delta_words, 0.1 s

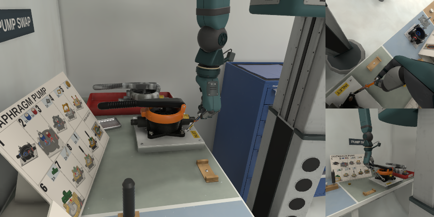R 135 294 662, -17 80 58, 22 60 -77, 0, tips 13 43 123, 17 51 124, 7 45 62. Base. Camera 478, 2 39 92, 100 -4 0

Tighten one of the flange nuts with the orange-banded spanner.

R left 10 down 5 away 10 tipnear 1 cw 2 tipleft 1 open 1t507528486i506473484m500500500 B500500500
